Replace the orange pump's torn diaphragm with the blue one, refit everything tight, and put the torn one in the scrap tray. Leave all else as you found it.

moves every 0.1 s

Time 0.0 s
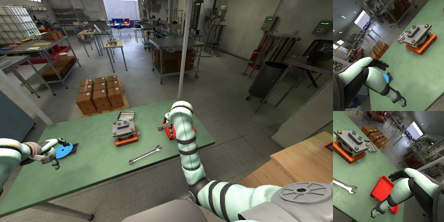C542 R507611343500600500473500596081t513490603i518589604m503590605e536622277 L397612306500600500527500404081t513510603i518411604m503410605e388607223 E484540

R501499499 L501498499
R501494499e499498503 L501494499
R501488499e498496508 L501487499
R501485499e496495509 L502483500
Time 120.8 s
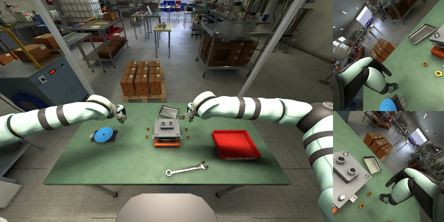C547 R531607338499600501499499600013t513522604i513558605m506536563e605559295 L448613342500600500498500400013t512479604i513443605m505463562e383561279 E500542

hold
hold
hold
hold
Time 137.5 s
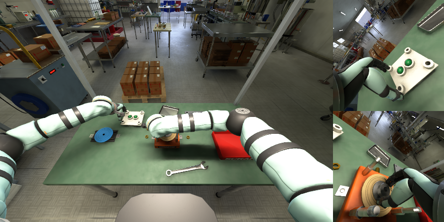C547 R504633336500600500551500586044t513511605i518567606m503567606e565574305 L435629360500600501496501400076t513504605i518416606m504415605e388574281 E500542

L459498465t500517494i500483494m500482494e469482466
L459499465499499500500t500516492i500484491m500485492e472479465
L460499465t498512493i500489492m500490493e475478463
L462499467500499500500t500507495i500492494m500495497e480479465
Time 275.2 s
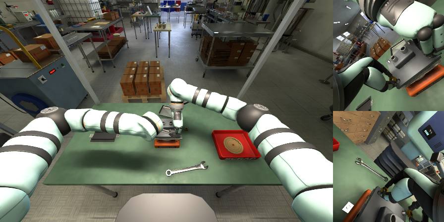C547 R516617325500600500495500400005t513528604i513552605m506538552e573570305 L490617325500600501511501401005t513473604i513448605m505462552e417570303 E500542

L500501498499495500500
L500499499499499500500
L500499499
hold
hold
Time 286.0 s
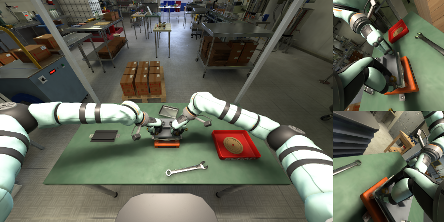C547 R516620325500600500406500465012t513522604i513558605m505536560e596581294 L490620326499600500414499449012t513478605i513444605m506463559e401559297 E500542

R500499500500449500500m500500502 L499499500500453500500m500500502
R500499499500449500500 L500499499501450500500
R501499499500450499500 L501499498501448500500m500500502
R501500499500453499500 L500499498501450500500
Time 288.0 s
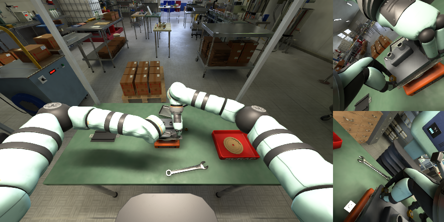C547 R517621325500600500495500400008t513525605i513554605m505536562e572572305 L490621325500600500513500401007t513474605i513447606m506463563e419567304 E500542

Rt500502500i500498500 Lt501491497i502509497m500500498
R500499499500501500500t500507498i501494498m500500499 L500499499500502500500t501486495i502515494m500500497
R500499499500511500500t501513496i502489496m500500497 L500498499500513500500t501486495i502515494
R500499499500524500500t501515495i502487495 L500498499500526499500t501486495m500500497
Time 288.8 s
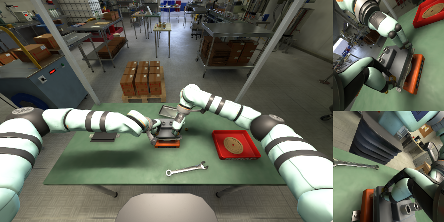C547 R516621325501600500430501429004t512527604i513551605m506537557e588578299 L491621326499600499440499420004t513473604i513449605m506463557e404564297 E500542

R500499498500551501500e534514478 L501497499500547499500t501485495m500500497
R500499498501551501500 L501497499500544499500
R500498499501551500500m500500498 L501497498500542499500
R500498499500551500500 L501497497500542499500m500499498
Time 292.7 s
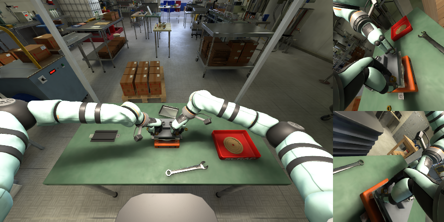C547 R516620325500600500410500456012t513522604i513557605m506537559e597578294 L490620325499600499418499443011t513478604i513443605m505464561e401556297 E500542

R500498499499448500500 L500498500501453500500m500499501
R500499499500449500500m499500502 L500499499501450500500
R501500499500449500500t499500500 L500500499501447500500
R501500498500453499500t499500500 L500500498501450500500
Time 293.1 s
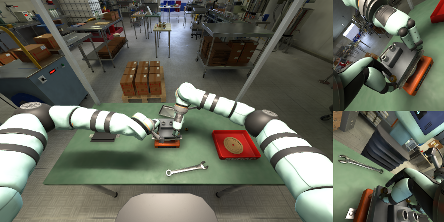C547 R516621325499600499466499406012t513522604i513557605m505537561e580574303 L490621325501600499481500402012t513478604i513443605m505463562e410563301 E500542

R501499498501460499500m500500501 L501499498501457501500
R501499499501476499500 L501499498501474502500
R500499499501492499500 L500499498500491501500
hold
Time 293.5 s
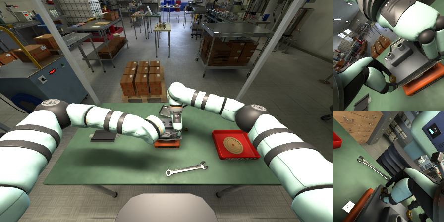C547 R516621324500600500496500400012t513522604i513557605m505537562e572571306 L490621325501600500513500401012t513478604i513443605m505463562e419564305 E500542

hold
hold
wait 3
R501499499
R502499500
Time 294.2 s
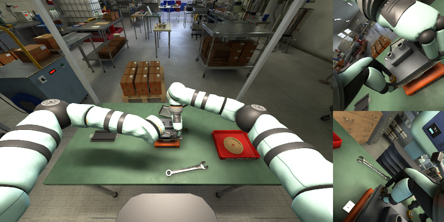C547 R516621325500600500496500400012t512522604i513557605m505537562e572571306 L490621325500600500513500401012t513478604i513443605m505463562e420564305 E500542

hold
Rt501500500
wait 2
Rt500505500i500495500 Lt500496500i500504500
hold
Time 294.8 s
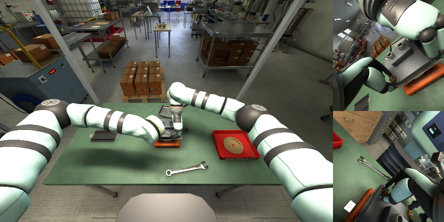C547 R517621325500600500496500400010t513524605i513555605m505537562e572571306 L490621325500600500513500401009t513476604i513445605m505463562e420564305 E500542

Ri500495500 Lt500496500i500505500
Rt500501500i500499500 Li500503500
Rt501506498i501494498m500500499 Lt500496499i500505499
R500499498500502500500t501512496i502488496m500500497 L501499499500502500500t501490497i502511496m500500497
R500499499500512500500t501515495i502486495 L501498499500513500500t501486495i502515494
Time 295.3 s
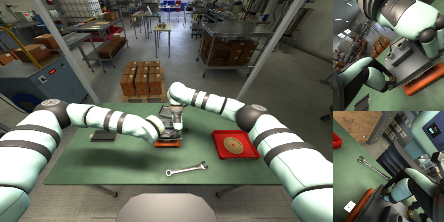C547 R517621325500600500494500400006t513526604i513551605m505537561e572571305 L490621325500600500512500401005t513473604i513448605m505463561e419564305 E500542

R500499499500524500500m500500497 L501498499500526500500e478499492
R500499498500536500500t502515495i502486495m500500497 L501498500500540500500t501485495i502514495m500500497
R500499498500546501500 L501498500500550500500
R500499499500550501500m500500497e537517481 L500497500500552500500m500500497
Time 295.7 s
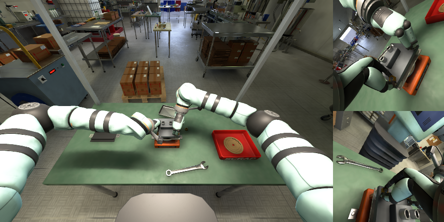C547 R516621325500600500445500417005t512526604i513550605m505537557e584575301 L491621325499600500456499410005t513473604i513449605m505463558e407563300 E500542

R500499499500551500500 L500498500500550499500
R500499498501551500500 L501498499500546499500m500500498
R500499498501551501500m500500498 L501498499500542499500
R500499499501551501500 L501498498500540499500t501486495m500500498
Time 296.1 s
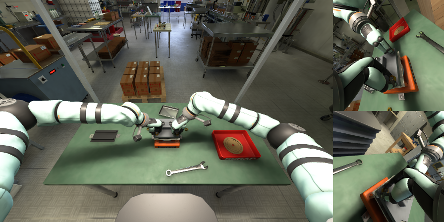C547 R516621325501600500402501481005t511526604i513550605m505537555e599579292 L491621326499600500408499461004t513473604i513448605m505463555e402555297 E500542

R500499499500551500500e520503486 L501497497500540499500
R501499499500550500500t504515495i502488495m500501498 L501498497500545500500
R501498500501549500500 L500498497500551500500m500499498
R501498500501549500500e494513498 L500498498500555499500
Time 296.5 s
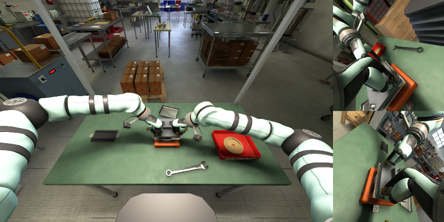C547 R516621325500600499416501554005t512527604i513551605m505538553e605580288 L491621325500600500404500528004t512472604i513448605m505463554e407559300 E500542

R501498499501549500500 L500498498500555500500
R501498499501550500500 L500498498500555500500
R500498498501550500500 L500498498500555500500
R500498498501547499500 L499498498500551501500
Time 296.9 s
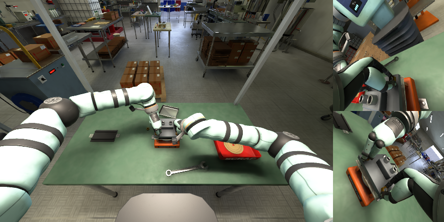C547 R516621325499600499476500597005t513527604i513551605m505538552e596587290 L491621325501600500457501590005t512472604i513448605m505462552e425563307 E500542

R500498498501540499500 L499498498501544501500
R499498498501524499500 L499498498501526501500
hold
hold
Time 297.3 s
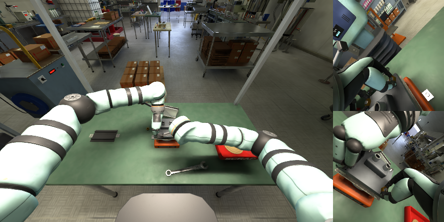C547 R516621325500600500515500599005t514527604i513551605m505538552e586590293 L491621325500600499498501600005t512472604i513448605m505462552e435562308 E500542

R500498498500500500500
Rt501511497i502489497 Lt502489497i502511497
Rt500504499i500496499 Lt501496499i501504499
R499498498500498500500t500499500i500501500 L499498498500497500500t500501500i500499500
R499497499500489500500t500499500i500501500 L499497499500487500500t500501500i500499500
R500497499499477500500t500498500i500501500 L499497499500474500500t500501500i500498500e481499497
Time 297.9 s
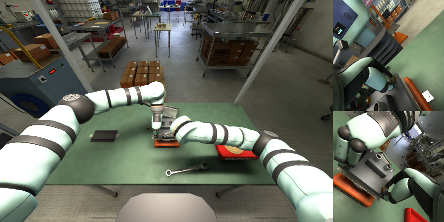C547 R516621325500600500507500600008t514526604i513554605m505538552e588590293 L491620325500600499489501599008t512474604i513447605m505462552e433562308 E500542

R500497499499464500500t500498500i500501500 L499497498500460500500t500502500i500498500
R500497499500455500500 L500498498500450501500i500498500
R500498499500450500500i500500499 L500498499500446500500
R500498499500449500500 L500498498501445500500
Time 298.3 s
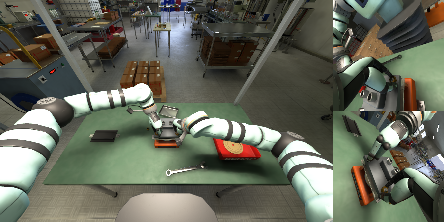C547 R516620325501600500446501584010t514524604i513555605m505538552e601584288 L491620325499600500427500569011t512477604i513444605m505462552e417562304 E500542

R500498499499450501500 L500499498500444500500m500501502e462488484
R499498499499451501500 L500499499500445499500t501501500m500501506
R499498499499451501500e496492506 L500498500501450499500i500499500m500502506
R500499498499450500500t500499500 L500498500501456499500t500502500m500500506e490478495
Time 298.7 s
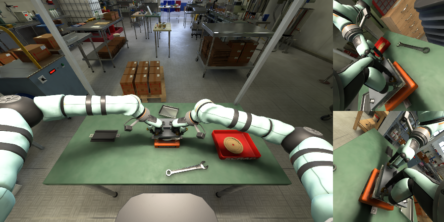C547 R516620325501600500403501524010t514524604i513555604m505538552e604578289 L491620326499600500400499494011t513477604i513444605m505463557e404554299 E500542

R501499498500449500500m500500501 L500498499500459499500m500500504
R501499499500448501500 L500499499499460500500m500499503
R500498500499448500500i500501501m500499504 L499498500500458500500m500500502
R500499500500448500500t499499500m500500504 L499498500501454500500
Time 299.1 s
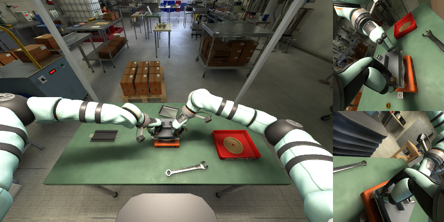C547 R516620325500600500415500448011t514523604i513555605m505538554e593577297 L490620325499600499423499436013t513478604i513443605m505463561e403554298 E500542

R500499499500448500500m500500504 L500499499501450500500m500500501
R500499499500449499500i500501500m500501504 L500500499501447500500
R501499499501453499500m500500502 L500500498501449500500
R501500498501460499500m500500502 L500500498501456501500
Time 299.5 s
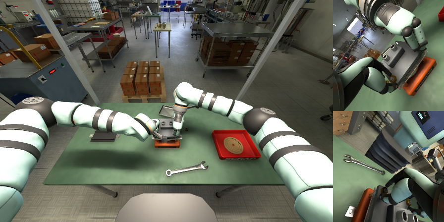C547 R517621325499600500474499403012t513522604i513557605m505538559e577572304 L490621325501600499490500401012t513478604i513443605m505463562e414560303 E500542

R501500498500476499500m500500502 L501499498501474502500
R501499499500492499500 L501499498500491501500
R500499499
Rm500500501 L499499499500500501500
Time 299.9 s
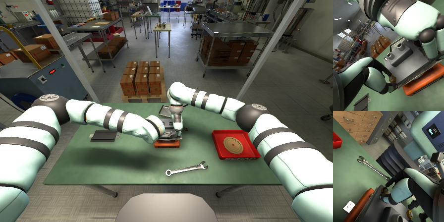C547 R516621325499600499496499400012t513523604i513557605m505538560e572570306 L491621325501600500513500401012t513478604i513443605m505463562e420560306 E500542

Rt500499501
Rm500499501
hold
Rt500498500
Rm500500501 Li499500500
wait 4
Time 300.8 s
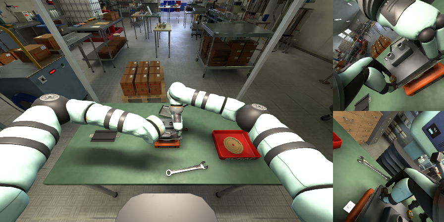C547 R517621325500600500495500400012t513522604i513557605m505537562e572570306 L490621325500600500513500401012t513478604i512443605m505463562e421560306 E500542

Rt500504500i500496500 Lt500496500i500506500
Li501506500
Rt500505500i500496500 Lt500496500i501506500
Rt500505500i500495500 Lt500496500
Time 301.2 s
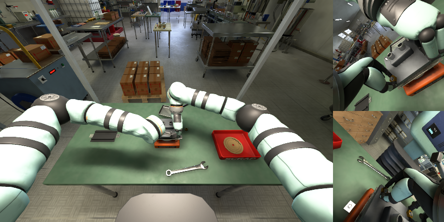C547 R517621325500600500495500400008t513525605i513553605m505537562e572570306 L490621325500600500513500401007t513475604i513447606m505463562e421560306 E500542

Rt500503499i500497499 Lt501500500i500503499
R500499498500501500500t500509497i501492497m500500498 L501500498500502500500t500495498i501509497m500500499
R500499498500510500500t501514495i502487495m500500497 L501499499500511500500t501489496i502514495m500500497
R500499499500521500500t501515495i502487495 L500499499500523500500t501486495i503517494
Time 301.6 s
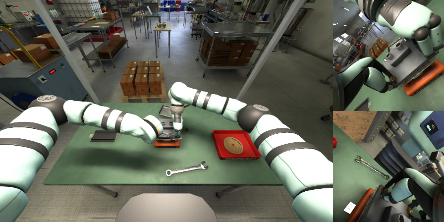C547 R516621325500600500484500401005t512526604i513551605m506537560e573571305 L490621325500600500501500400005t513474604i513449605m505463560e419560305 E500542

R500499499500532500500t502515495m500500497 L501499499500536500500m500500497
R500499498500540500500 L501499499499545499500m500500497e466496484
R500499498500544500500m500500497 L501499499499548499500
R500499498501546501500i502488496 L501499499500547499500m500500497
